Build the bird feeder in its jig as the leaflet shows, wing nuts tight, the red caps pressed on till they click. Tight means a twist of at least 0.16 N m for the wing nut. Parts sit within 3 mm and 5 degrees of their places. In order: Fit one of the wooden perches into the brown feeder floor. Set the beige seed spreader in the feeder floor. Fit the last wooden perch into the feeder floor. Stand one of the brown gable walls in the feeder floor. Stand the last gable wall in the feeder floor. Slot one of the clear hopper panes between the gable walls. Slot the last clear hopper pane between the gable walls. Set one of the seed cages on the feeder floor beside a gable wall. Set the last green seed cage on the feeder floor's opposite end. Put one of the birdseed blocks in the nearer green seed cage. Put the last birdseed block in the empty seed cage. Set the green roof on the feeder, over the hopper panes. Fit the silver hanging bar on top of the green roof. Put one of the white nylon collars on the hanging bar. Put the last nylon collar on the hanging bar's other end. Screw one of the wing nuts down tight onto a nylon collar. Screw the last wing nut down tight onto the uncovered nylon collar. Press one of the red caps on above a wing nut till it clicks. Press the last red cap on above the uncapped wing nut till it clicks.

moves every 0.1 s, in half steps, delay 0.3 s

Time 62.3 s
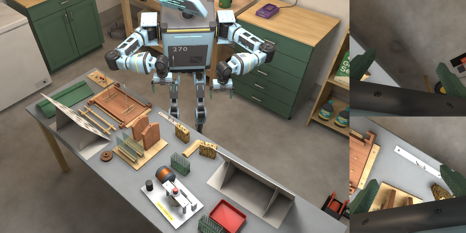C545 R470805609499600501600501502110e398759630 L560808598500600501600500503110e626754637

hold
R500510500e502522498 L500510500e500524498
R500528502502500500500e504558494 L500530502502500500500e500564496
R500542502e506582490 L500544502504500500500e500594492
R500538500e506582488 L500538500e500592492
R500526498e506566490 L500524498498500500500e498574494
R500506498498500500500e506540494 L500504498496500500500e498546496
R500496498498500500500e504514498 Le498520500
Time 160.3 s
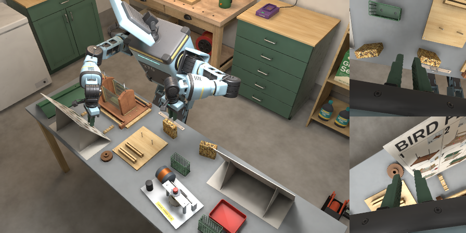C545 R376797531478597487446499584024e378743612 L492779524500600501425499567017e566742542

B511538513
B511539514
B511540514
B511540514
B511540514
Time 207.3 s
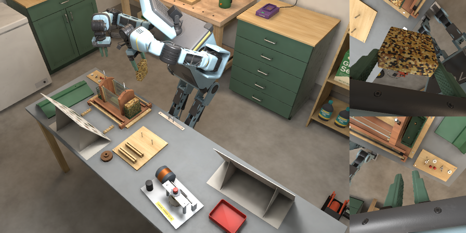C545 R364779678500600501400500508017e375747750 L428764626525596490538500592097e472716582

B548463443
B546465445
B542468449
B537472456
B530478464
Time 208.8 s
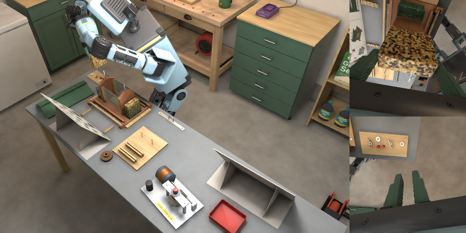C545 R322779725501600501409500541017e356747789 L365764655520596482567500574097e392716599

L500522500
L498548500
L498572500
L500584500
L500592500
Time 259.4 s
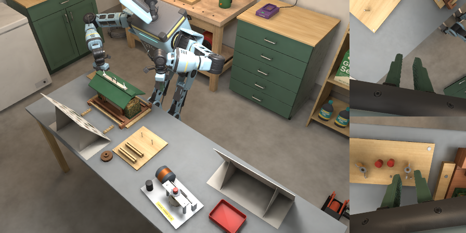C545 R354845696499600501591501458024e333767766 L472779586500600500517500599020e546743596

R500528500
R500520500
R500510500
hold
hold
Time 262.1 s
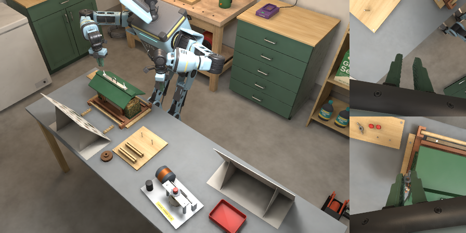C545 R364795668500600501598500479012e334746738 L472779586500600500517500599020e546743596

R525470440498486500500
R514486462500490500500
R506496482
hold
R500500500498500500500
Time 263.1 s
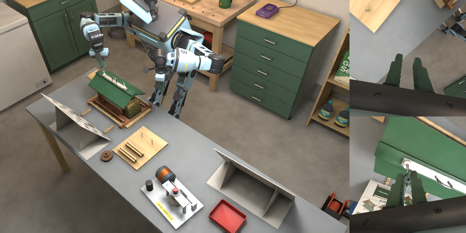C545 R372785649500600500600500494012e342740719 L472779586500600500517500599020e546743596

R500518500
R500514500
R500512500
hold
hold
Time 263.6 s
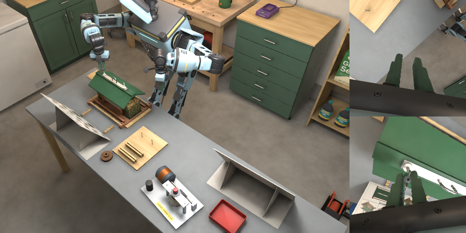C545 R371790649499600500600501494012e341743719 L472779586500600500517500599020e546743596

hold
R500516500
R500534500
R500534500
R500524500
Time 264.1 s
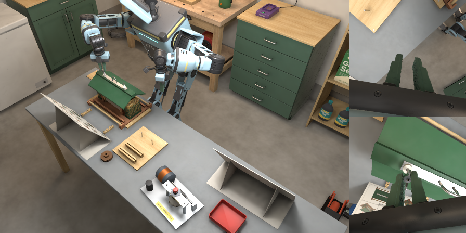C545 R371792649499600500600501494012e341744719 L472779586500600500517500599020e546743596

R500512500
R500504500
hold
hold
R500502500500544498500e500492502
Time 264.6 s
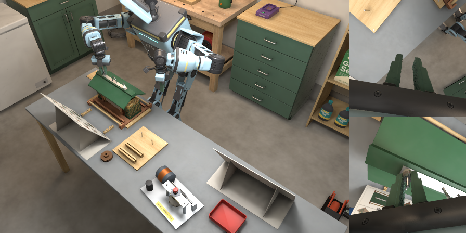C545 R372798649499600500600501494012e341747719 L472779586500600500517500599020e546743596

R500502500500586498500
R500502500500600500500
R500502500500602500500
R500502500500604500500e502486502
R500502500500602500500
R500502500500602498500
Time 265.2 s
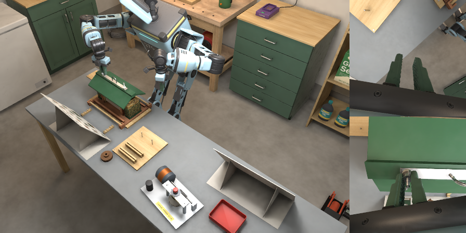C545 R372798649500600500579500439012e341745719 L472779586500600500517500599020e546743596

R500502500500602498500
R500502500500602500500e502486502
R500502500500602500500
R500502500500602500500
R500502500500602500500
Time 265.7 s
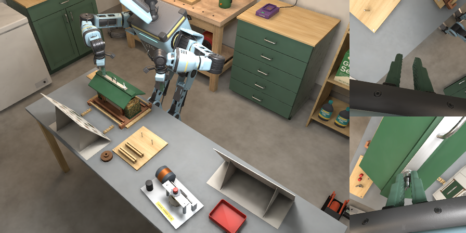C545 R372798649500600501494501400012e341742719 L472779586500600500517500599020e546743596

R500504500500602500500e504484500
R500504500500602500500
R500504500500602500500
R500504500500602500500
R500504500500602500500
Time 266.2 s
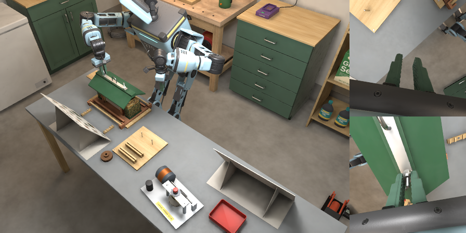C545 R372798649500600500410500457012e342738719 L472779586500600500517500599020e546743596

R500504500500602500500e506482500
R500504500500602500500
R500504500500602500500
R500504500500602500500
R500504500500602500500
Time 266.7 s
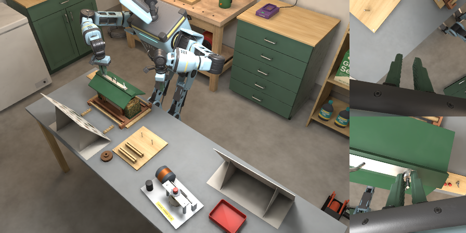C545 R372798649500600500409500542012e343734719 L472779586500600500517500599020e546743596

R500504500500602500500e508482498
R500504500500602500500
R500504500500602500500
R500504500500602500500
R500504500500602500500e510480498
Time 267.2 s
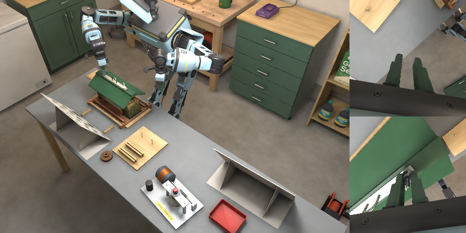C545 R372798649500600501483499599012e345730719 L472779586500600500517500599020e546743596

R500504500500596500500
R500504500500560500500
hold
hold
hold
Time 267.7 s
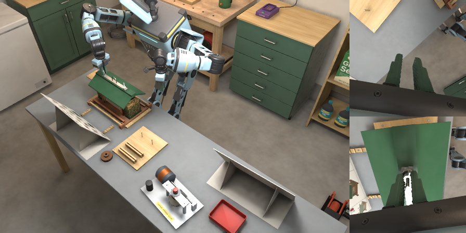C545 R372798649500600501569500572012e347726719 L473779586500600500517500599020e546743596

R500504500500498500532
R500504500500490500500
R500502500500458500500
R500498500500424500500
R500498500500410500500e494510502
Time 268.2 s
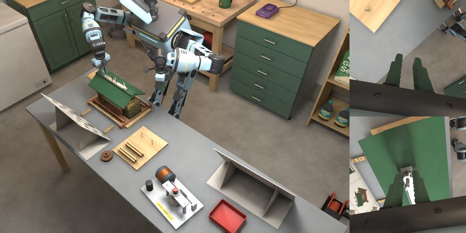C545 R372799649500600501568499573032e347726719 L472779586500600500517500599020e546743596

R500498498500410500500
R500498500500410500500
R500500500500410500500
R500498500500410500500
R500500500500410500500
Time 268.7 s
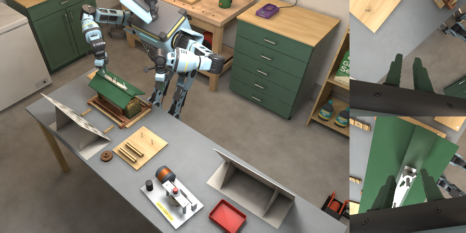C545 R372799649500600501495499600044e345730719 L472779586500600500517500599020e546743596

R500498500500408500500
R500500500500414500500e496510502
R500500500500448500500
R500500500500482500500
hold
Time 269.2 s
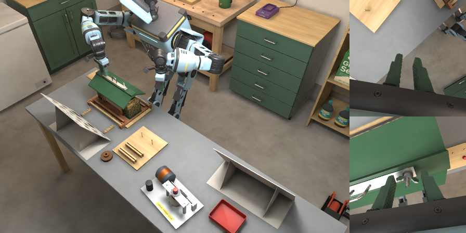C545 R372798649500600501419500559044e343734719 L472780586500600500517499599020e546743596

R500500500500500500462
hold
hold
hold
hold
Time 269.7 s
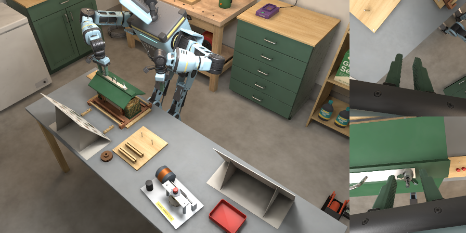C545 R372798649500600501417500556028e343734719 L472779586500600500517500599020e546744596

hold
R500500500500508500500
R500500500500542500500
R500500500500578500500
R500500500500592500500
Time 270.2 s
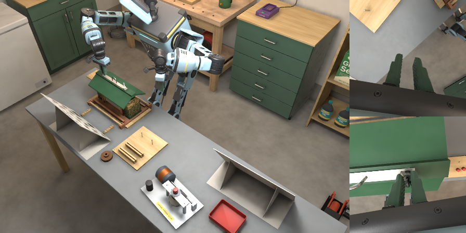C545 R372798649500600501418500558012e343734719 L472779586500600500517500599020e546744596

R500502500500596500500e508478500
R500502500500596500500
R500502500500596500500
R500502500500596500500
R500502500500596500500
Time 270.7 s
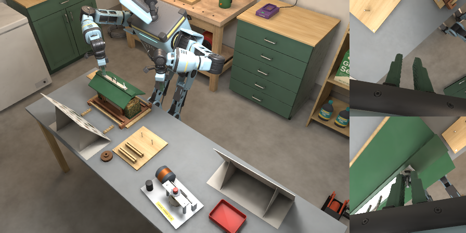C545 R372798649500600501497499600012e345730719 L472779586500600500517500599020e546743596

R500502500500596500500
R500502500500590500500e510478502
R500502500500556500500
R500502500500520500500
hold
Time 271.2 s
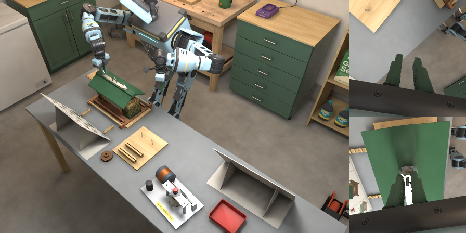C545 R372798649500600501570500572012e347725719 L472779586500600500517500599020e546743596

hold
R500502500500496500532
R500502500500488500500
R500500500500452500500
R500498500500412500500
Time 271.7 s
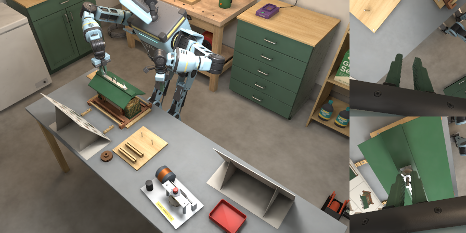C545 R372798649500600501575500566015e348725719 L472779586500600500517500599020e546743596

R500500500500396500500
R498500500500394500500
R500500500500392500500e492514504
R500500500500392500500
R500500500500392500500
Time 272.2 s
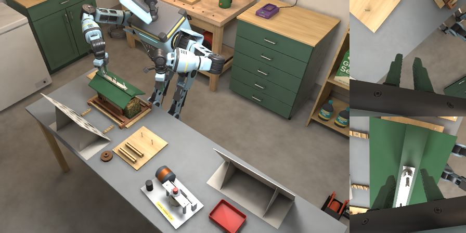C545 R372798649500600501510499600044e345730719 L472779586500600500517500599020e546743596

R500502500500392500500
R500500500500394500500
R500500500500394500500e496512500
R500500500500392500500
R500500500498392500500
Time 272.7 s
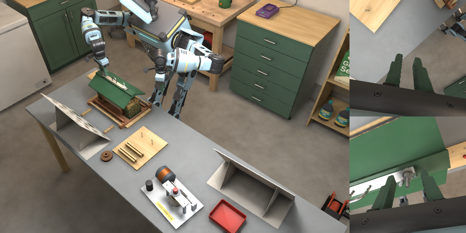C545 R372798649500600501420500560044e343735719 L472779586500600500517500599020e546743596

R500502500498394500500
R500500500500394502500e498510498
R500500498500392502500
R500500498500392500500
R500500500502392500500e498508500
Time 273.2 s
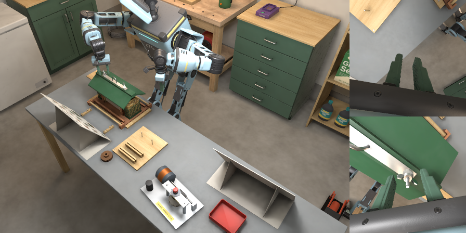C545 R371798649500600500407500464044e342739720 L472779586500600500517500599020e546743596

R500500500500392500500
R500500500500394500500
R500500502500392500500
R500500500500392500500
R500502500500394500500e500504498
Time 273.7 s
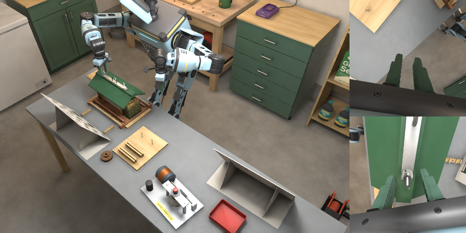C545 R372798649500600500492500400044e341742719 L472779586500600500517500599020e546743596

R500500500500394502500
R500498500500392502500
R500500500502392500500
R500500500500392500500
R500502500500392500500
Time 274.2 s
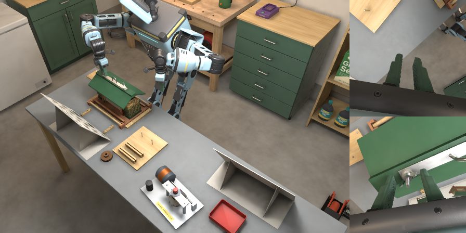C545 R372798649500600500574500433044e341745719 L472779586500600500517500599020e546743596

R500500500500400500500e500502500
R500500500500438500500
hold
hold
R500500500500500502462
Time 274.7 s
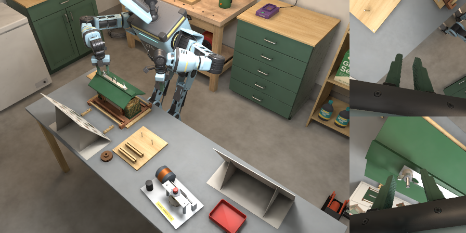C545 R372798649500600500599500514044e341747719 L472779586500600500517500599020e546743596

hold
R500500500500500500500
hold
hold
hold
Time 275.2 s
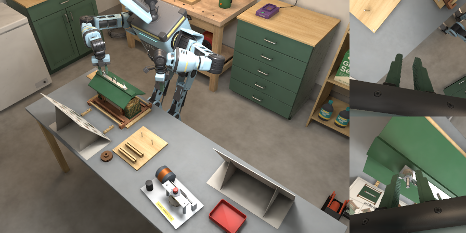C545 R372798649500600501599500516013e341747719 L472779586500600500517500599020e546743596

R500500500500508500500
R500500500500546500500
R500500500500586500500
R500500500500604500500
R500500500500608500500e500488504
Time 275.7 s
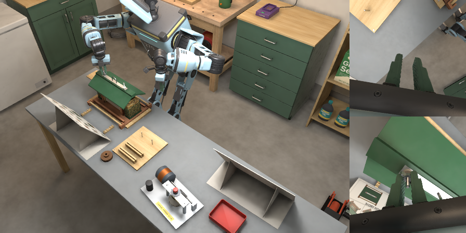C545 R372798649500600501600500501012e341747719 L472779586500600500517500599020e546743596

R500500500500608498500
R500500500500608498500
R500500500500608500500
R500500500500608500500e502486502
R500500500500608500500
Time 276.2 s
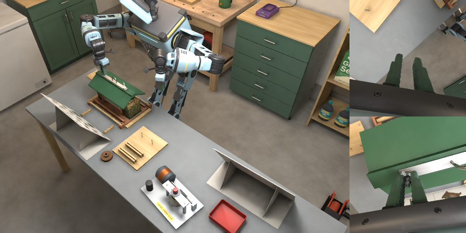C545 R372798649500600501554501416012e341744719 L472779586500600500517500599020e546743596

R500500500500608500500
R500500500500608500500e502484504
R500500500500606500500
R500500500500606500500
R500500500500608500500
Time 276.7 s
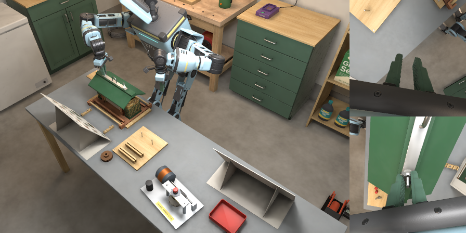C545 R372798649500600501456501410012e341741719 L472779586500600500517500599020e546743596

R500500500500608500500
R500502500500608500500e504482500
R500502500500608500500
R500502500500608500500
R500502500500608500500
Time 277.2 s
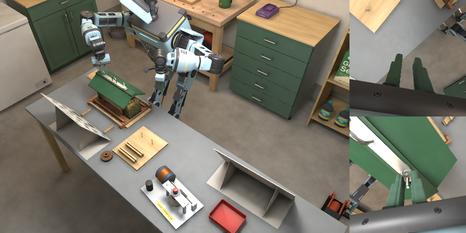C545 R372798649500600500401500490012e342738719 L472779586500600500517500599020e546743596

R500502500500608500500e506482500
R500502500500608500500
R500502500500608500500
R500502500500608500500
R500502500500608500500e508480500
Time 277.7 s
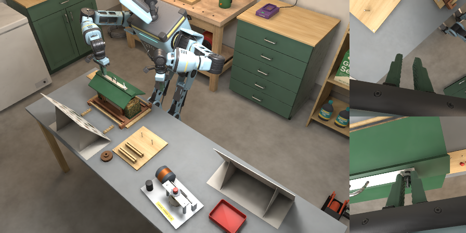C545 R372798649500600501440499580012e344733719 L472779586500600500517500599020e546743596

R500502500500608500500
R500502500500608500500
R500502500498608500500
R500502500498600500500e510476502
R500502500500562500500
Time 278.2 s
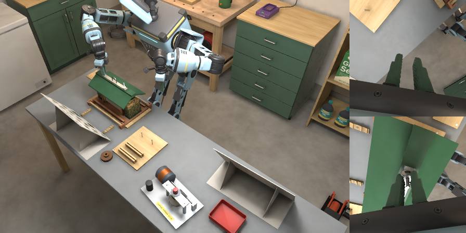C545 R372798649500600501537499593012e346729719 L472779586500600500517500599020e546743596

R500502500500522500500
hold
hold
R500502500500496500532
R500502500500488500500
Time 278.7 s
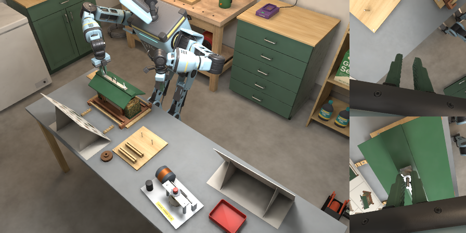C545 R372798649500600500576500565012e347725719 L472779586500600500517500599020e546743596

R500502500500450500500
R500498498500412500500
R498500500500396500500
R500500500500394500500
R500500500500392500500e494514500
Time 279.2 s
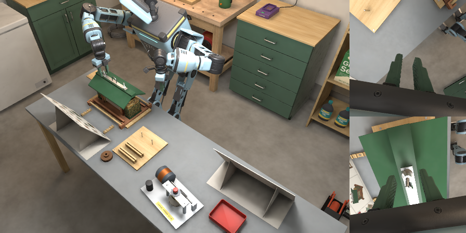C545 R372799649500600501549500587044e346728719 L472779586500600500517500599020e546743596

R500500500500392500500
R500500500500392502500
R500500500500392502500
R500500500500394500500
R500500500500394500500
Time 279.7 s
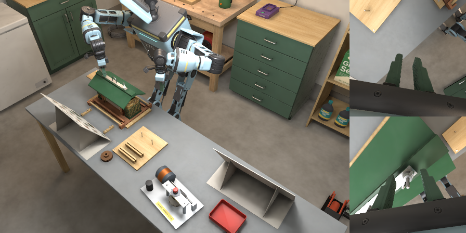C545 R372799649500600500451499587044e344733719 L472779586500600500517500599020e546743596

R500500500500392500500e496510500
R500500500500392500500
R500500500500394500500
R500500500500394500500
R500500500500392500500
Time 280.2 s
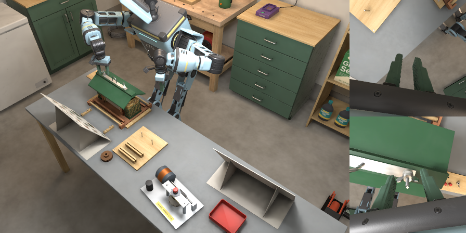C545 R372799649500600500400500504044e342737720 L472779586500600500517500599020e546743596

R500502500500392500500e498508500
R500500500500392502500
R500500500500392502500
R500502500500394500500
R500500500500394500500
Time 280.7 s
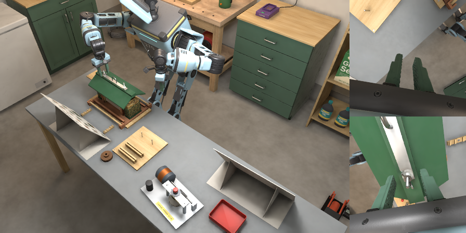C545 R371798649500600500444500417044e341741719 L472779586500600500517500599020e546743596

R500500500502392500500e500504498
R500500500500392500500
R500498500500394500500
R500500500500392500500
R500500500500392502500
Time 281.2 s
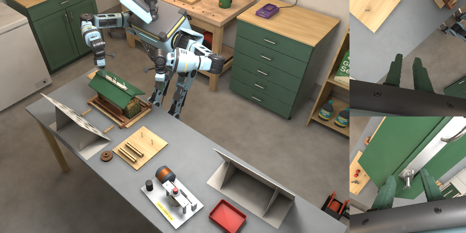C545 R372799649500600500541500409044e341744719 L472779586500600500517500599020e546743596

R500502500500394502500e500504498
R500500500500394500500
R500500500500400500500
R500500500500438500500
R500500500500478500500
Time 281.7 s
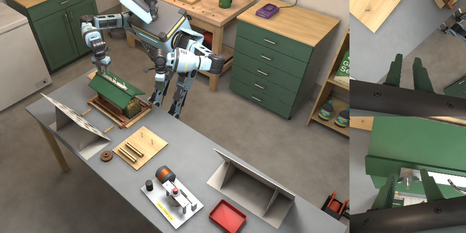C545 R372799649500600500599500487044e340746719 L472779586500600500517500599020e546743596

hold
R500500500500500500462
hold
hold
hold
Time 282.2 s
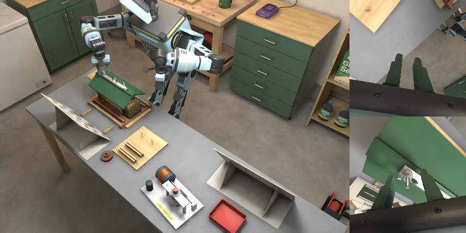C545 R372799649500600500599500515036e340748719 L472779586500600500517500599020e546743596

hold
hold
R500500500500508500500
R500500500500546500500
R500500500500586500500e502488500
